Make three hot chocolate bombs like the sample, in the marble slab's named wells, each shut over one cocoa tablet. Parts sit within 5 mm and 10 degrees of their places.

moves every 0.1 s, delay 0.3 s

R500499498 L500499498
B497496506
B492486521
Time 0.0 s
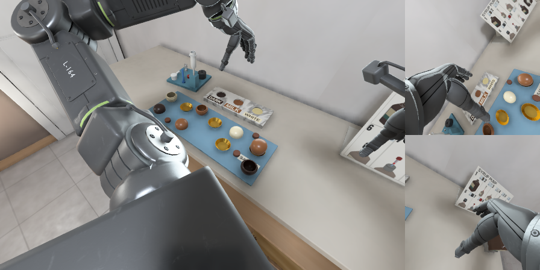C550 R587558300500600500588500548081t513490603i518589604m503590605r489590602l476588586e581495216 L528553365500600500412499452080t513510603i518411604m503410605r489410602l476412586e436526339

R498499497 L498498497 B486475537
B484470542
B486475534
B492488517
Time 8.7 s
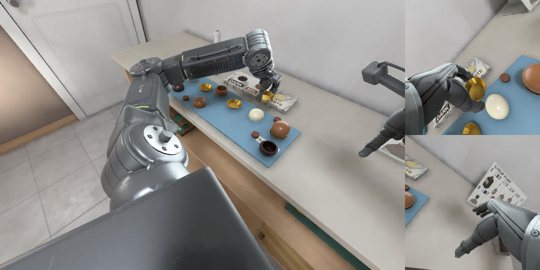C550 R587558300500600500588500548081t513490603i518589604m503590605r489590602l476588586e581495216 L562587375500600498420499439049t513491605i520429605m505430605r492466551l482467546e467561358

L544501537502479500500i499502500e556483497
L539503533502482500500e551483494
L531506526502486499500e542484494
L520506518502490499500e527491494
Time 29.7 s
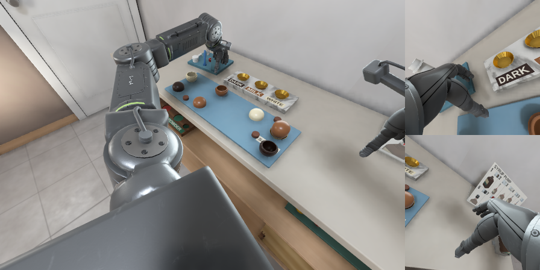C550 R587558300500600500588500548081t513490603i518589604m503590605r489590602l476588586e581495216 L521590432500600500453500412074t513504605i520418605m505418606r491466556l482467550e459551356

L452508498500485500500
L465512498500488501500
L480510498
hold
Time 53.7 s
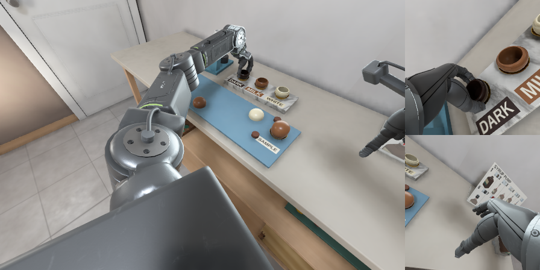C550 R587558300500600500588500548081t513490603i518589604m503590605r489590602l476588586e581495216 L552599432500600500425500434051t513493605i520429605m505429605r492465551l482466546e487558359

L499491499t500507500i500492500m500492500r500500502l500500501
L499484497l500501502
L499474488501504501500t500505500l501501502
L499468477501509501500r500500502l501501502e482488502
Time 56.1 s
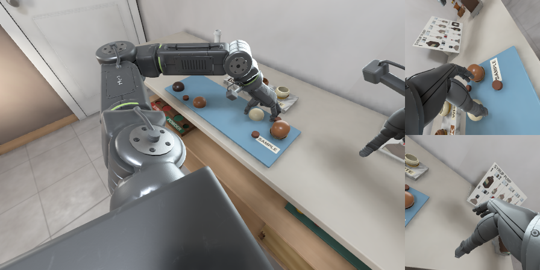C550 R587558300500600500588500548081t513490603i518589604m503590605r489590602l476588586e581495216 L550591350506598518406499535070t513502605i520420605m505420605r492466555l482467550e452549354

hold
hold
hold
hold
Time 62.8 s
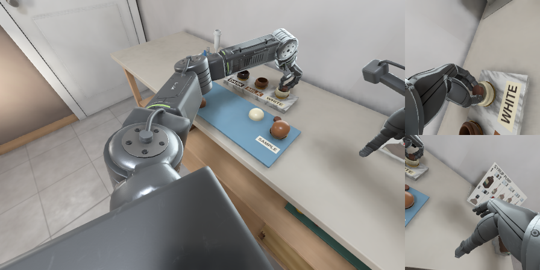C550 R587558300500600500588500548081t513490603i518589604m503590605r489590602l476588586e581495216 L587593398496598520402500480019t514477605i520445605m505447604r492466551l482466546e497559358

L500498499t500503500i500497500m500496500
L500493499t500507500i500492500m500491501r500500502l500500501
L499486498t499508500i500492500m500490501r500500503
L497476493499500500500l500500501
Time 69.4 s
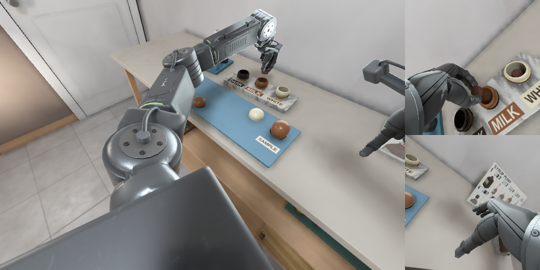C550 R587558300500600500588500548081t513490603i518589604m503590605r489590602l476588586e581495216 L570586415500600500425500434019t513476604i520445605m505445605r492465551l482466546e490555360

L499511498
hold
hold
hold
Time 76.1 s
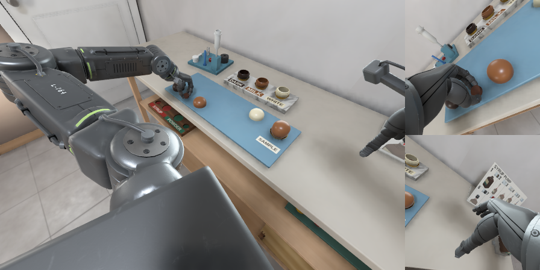C550 R587558300500600500588500548081t513490603i518589604m503590605r489590602l476588586e581495216 L486600395500600500437500422019t512476604i520444605m505444605r492466552l482467548e420539325

L544471523e530504538
L552482527e537509543
L555491529e543513544
L556496529e546518542
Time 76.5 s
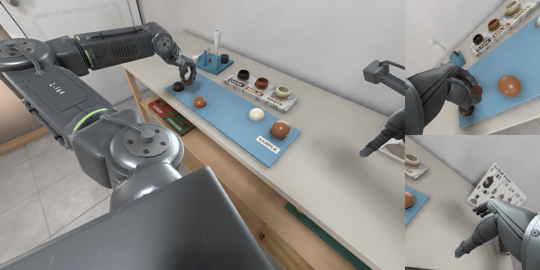C550 R588558301500600500588500548081t513490603i518589604m503590605r489590602l476588586e582495216 L491586398500600500437500422019t513476604i520444605m505444605r492465551l482466546e423539329

L556499530
L557499530
L557499530
L557499530
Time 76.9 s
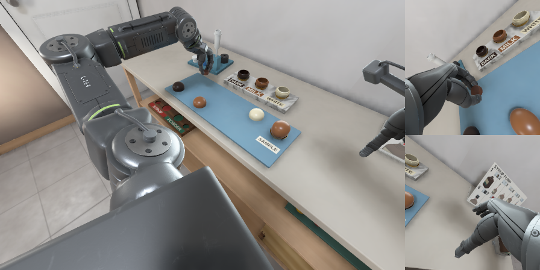C550 R587558300500600500588500548081t513490603i518589604m503590605r489590602l476588586e581495216 L508581408500600499437499422019t513476604i520444605m505444605r492465551l482466546e436543343

L557499530
L555500530
L553501528
L547504524
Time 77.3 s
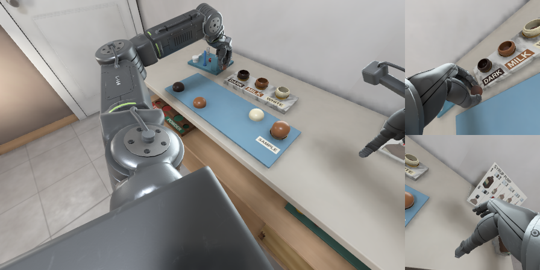C550 R587559300500600500588500548081t513490603i518589604m503590605r489590602l476588586e581495216 L527581419500600499437499422019t513476604i520444605m505444605r492465551l482466546e455549355

L537507519502499500500
L525508513
hold
hold
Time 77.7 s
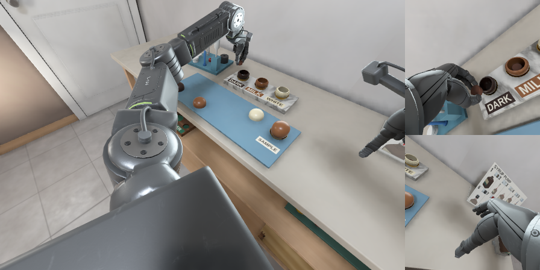C550 R587559300500600500588500548081t513490603i518589604m503590605r489590602l476588586e581495216 L545582429500600498437499422019t513476604i520444605m505444605r492465551l482466546e479553360

hold
hold
hold
L500507498t500497499m500502499
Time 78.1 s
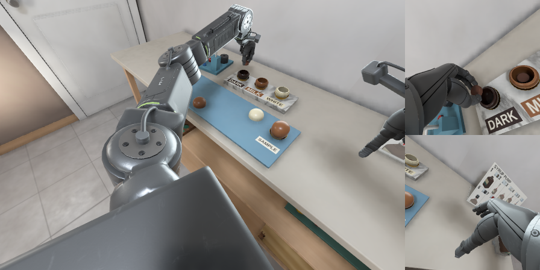C550 R587559300500600500588500548081t513490603i518589604m503590605r489590602l476588586e581495216 L552584433500600499438500422019t513476604i520444605m505444605r492465551l482466546e488554360

L499515498
L499519498
L499518498
L499515498
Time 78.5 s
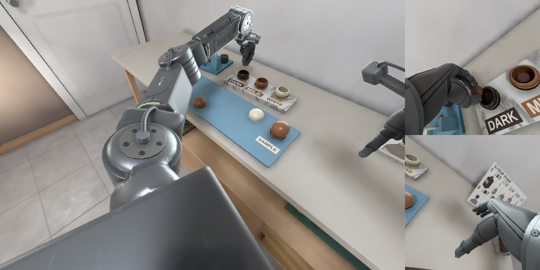C550 R587559300500600500588500548081t513490603i518589604m503590605r489590602l476588586e581495216 L552586433500600500438500422019t513476604i520444605m505445605r492465551l482466546e488554360

L499511498
hold
hold
hold
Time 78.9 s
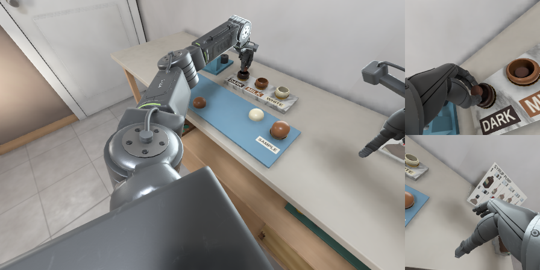C550 R587559300500600500588500548081t513490603i518589604m503590605r489590602l476588586e581495216 L552592433500600500438500422019t513477604i520444605m505445605r492465551l482466546e487557360

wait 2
L500500498t500497500i500502500m500501500
Lt500499500i500501500
Lt500501500i500499500m500499500
Lt500501500i500498500
Lt500502500i500498500m500497500
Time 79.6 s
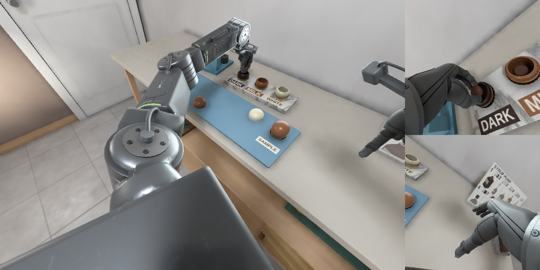C550 R587559300500600500588500548081t513490603i518589604m503590605r489590602l476588586e581495216 L552593433500600500438500422019t513477604i520444605m505445605r492465551l482466546e486557360

L499498499t500503500i500497500m500497500
L499493499t500507500i500493500m500493500r500500502l500500501
L499486497t500512500i500489500m500488500r500501502l500501502
L500476492500502500500t500516500i500485500m500484501r500501503l501501502
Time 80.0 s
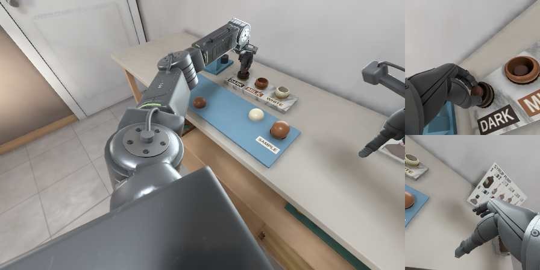C550 R587559300500600500588500548081t513490603i518589604m503590605r489590602l476588586e581495216 L552594433500600500438500422022t513478604i520443606m505444605r492465551l482466546e486557360

L500469484500504500500t500518500i500483500m500483501r500500502l501501502
L501470468501508499500m500488500r500500502
L502476453500511500500t500507500l500500501
L502486441500512500500l500500501
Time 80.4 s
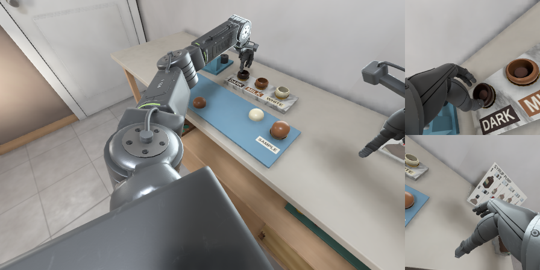C550 R587559300500600500588500548081t513490603i518589604m503590605r489590602l476588586e581495216 L552590432500600500438500422045t512489605i520431606m505431605r492466553l482467548e486556360

L502492436500513500500
L502497434499514500500
L503499434499514500500
L503500434499514500500
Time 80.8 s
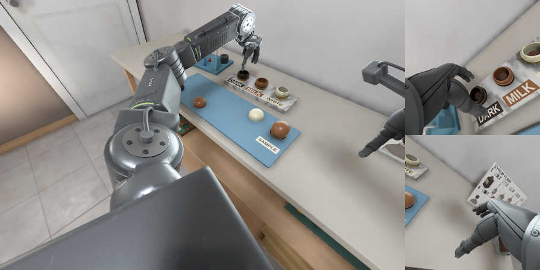C550 R587558300500600500588500548081t513490603i518589604m503590605r489590602l476588586e581495216 L553582419500600501430501429070t512502605i520419606m505419605r492466555l482467549e477555360

L503501434499514500500
L503504434499514500500
L503509436499514501500
L502520443498513501500
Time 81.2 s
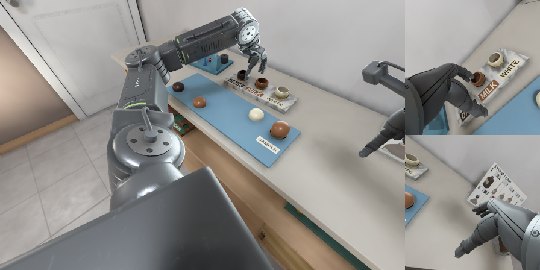C550 R587559300500600500588500548081t513490603i518589604m503590605r489590602l476588586e581495216 L554581398501600502420501441070t512502605i520419606m505419605r492466555l482467550e466553358

L502529453498513500500
L501533468499510500500
L500531482499508500500
L500522492
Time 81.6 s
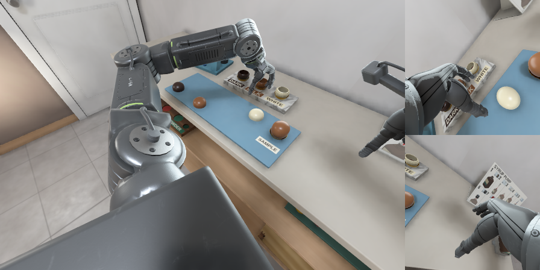C550 R587559300500600500588500548081t513490603i518589604m503590605r489590602l476588586e581495216 L555584377500600502411501454070t512502605i520419606m505419605r492466555l482467550e461552357

hold
hold
hold
hold
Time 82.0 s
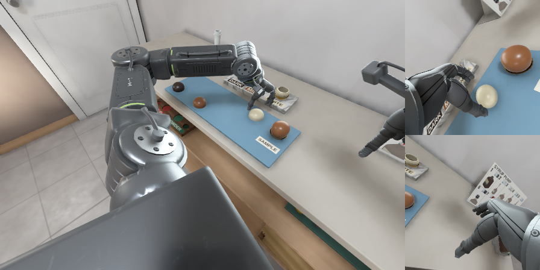C550 R587559300500600500588500548081t513490603i518589604m503590605r489590602l476588586e581495216 L555594369500600501407500463070t512502605i520419606m505419605r492466555l482467550e459553356

L499508498
L499516498
L499521498
L500521498
L500517498
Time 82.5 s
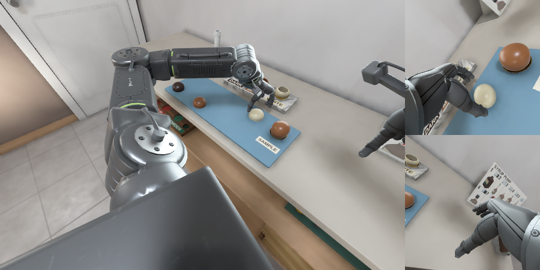C550 R587559300500600500588500548081t513490603i518589604m503590605r489590602l476588586e581495216 L555596369500600500407500464070t512502605i520419606m505419605r492466555l482467550e459553356

L500512498
hold
L500503499
hold
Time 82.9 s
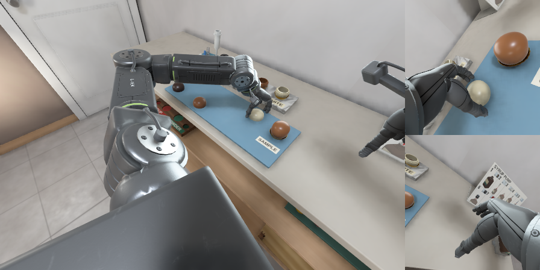C550 R587559300500600500588500548081t513490603i518589604m503590605r489590602l476588586e581495216 L555603369500600500407500464070t512502605i520419606m505419605r492466555l482467550e459554356

L499500499
hold
hold
Lt500495500i500504500m500506501
Lt500490500i500510500m500512501
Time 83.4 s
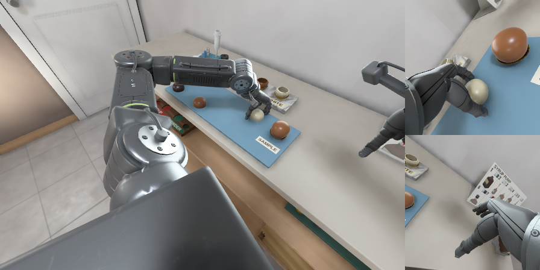C550 R587559300500600500588500548081t513490603i518589604m503590605r489590602l476588586e581495216 L555605369500600500407501464070t512502605i520419606m505419605r492466555l482467550e459555356

Lt500489500i500510500m500512500
Lt500498500i500499500m500501500
Lt500493500i500501500m500502500r500500498l500500499
Ll500500498
L500496499m500503500r500500497l501500498
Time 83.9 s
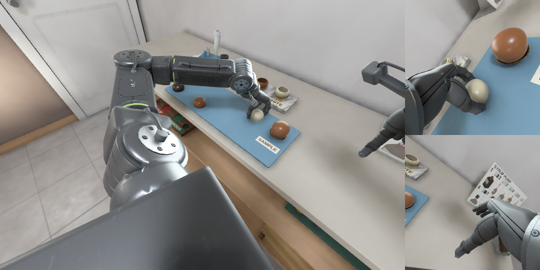C550 R587559300500600500588500548081t513490603i518589604m503590605r489590602l476588586e581495216 L555605369500600500407501464053t512494605i520428606m505428605r492466555l482467550e459555356

L500489499i500503500m500504500l501500498
L500476499t501495500i500504500r500500498l501500498
L500462498500499500500r500500498l500500498
L505453503500497500500
L513449511500495500500e519498507
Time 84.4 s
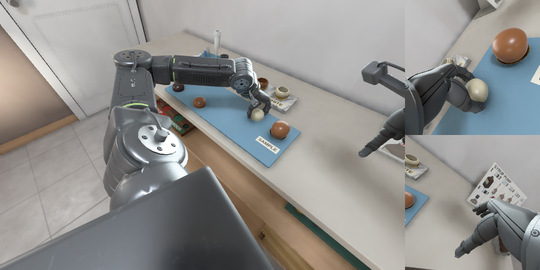C550 R587559300500600500588500548081t513490603i518589604m503590605r489590602l476588586e581495216 L555604369500600500407500464052t512492605i520427606m505428605r492466552l483467548e459554356

L525455521500494500500t500494499m500503499r500499499l500499499e534500510
L536466531500494500500e546504510
L543479537500494500500
L547489540501494500500
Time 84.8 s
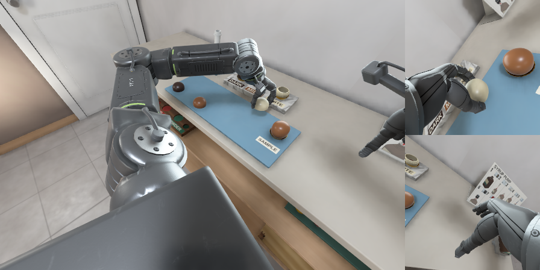C550 R587558300500600500588500548081t513490603i518589604m503590605r489590602l476588586e581495216 L557590371500600500408500461052t513492605i520428606m505428606r492467550l482467546e461553357

L547497541501494500500r499499499l500499499
L546501540501494500500
L540505535501495499500
L532508527502496499500
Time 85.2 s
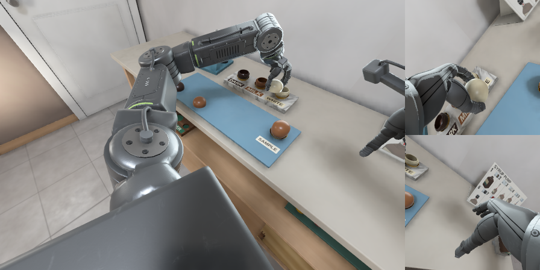C550 R587558300500600500588500548081t513490603i518589604m503590605r489590602l476588586e581495216 L570581382500600499411499455051t513492604i520428606m505428605r492466550l482466545e477555360

L521509518502497499500
L511506509
L504503503
L501501500
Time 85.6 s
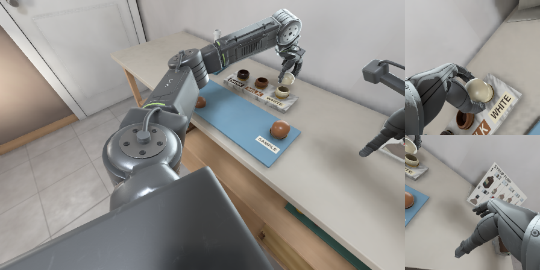C550 R587558300500600500588500548081t513490603i518589604m503590605r489590602l476588586e581495216 L584582395500600498414499450051t513492604i520428606m505428605r491465549l482465544e495556359

hold
hold
L500504499
L499509500
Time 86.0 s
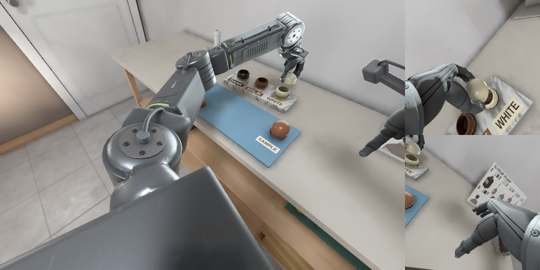C550 R587558300500600500588500548081t513490603i518589604m503590605r489590602l476588586e581495216 L587584397500600500414500448051t513492604i520428606m505428605r491465549l482465544e499556358

L499516500
L499520500
L499522499
L499520499
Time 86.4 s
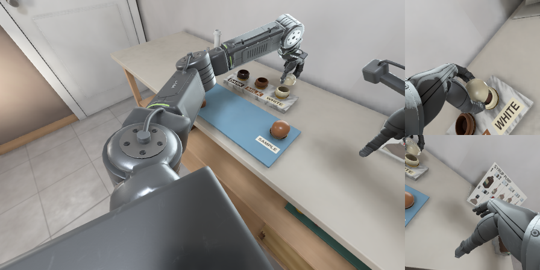C550 R587558300500600500588500548081t513490603i518589604m503590605r489590602l476588586e581495216 L587585398501600500414500448051t513492604i520428606m505428605r491465549l482465544e499557358

L499517499
L500512499
hold
hold
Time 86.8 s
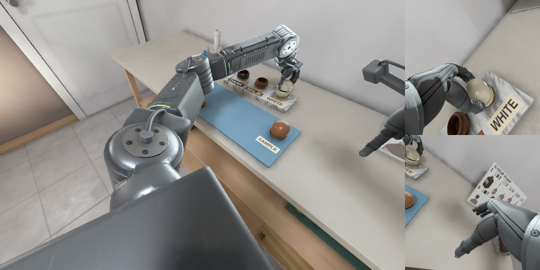C550 R587558300500600500588500548081t513490603i518589604m503590605r489590602l476588586e581495216 L587592398500600500414500448051t513492604i520428606m505428605r491465549l482465544e498560358

hold
L499500498500500501500t499495500i500502500m500502500
L499501499t500498500i500501500m500501500
Lt500501500i500499500m500499500
Lt500501500m500499500
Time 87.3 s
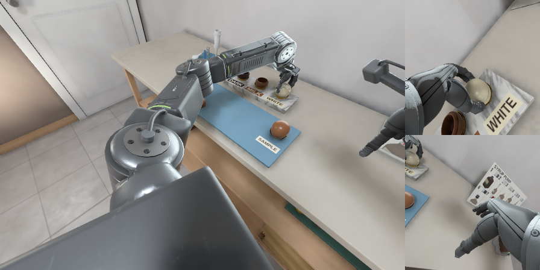C550 R587558300500600500588500548081t513490603i518589604m503590605r489590602l476588586e581495216 L587596398501600500414500448051t513492604i520428606m505428605r491465549l482465544e498561358

Lt500502500i500498500m500498500
L500498498t500503500i500497500m500497500
L500491498t500507500i500494500m500494500r500500501l500500501
L498483498t500508500i500493500m500493500r500502503
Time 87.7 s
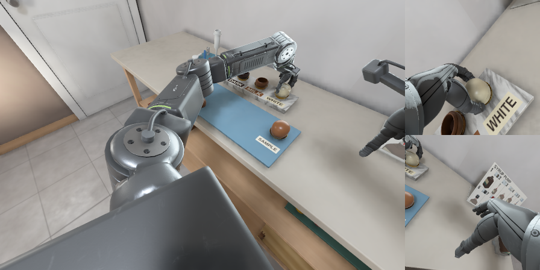C550 R587558300500600500588500548081t513490603i518589604m503590605r489590602l476588586e581495216 L587596398500600500414500448054t512494604i520427606m505427605r491465549l482465544e498561358

L490473497i500496500l501502503
L478468496500501500500t500502500r500502503l501502503e481486505
L460471494500502500500r500500502
L445478492500504500500r500500502
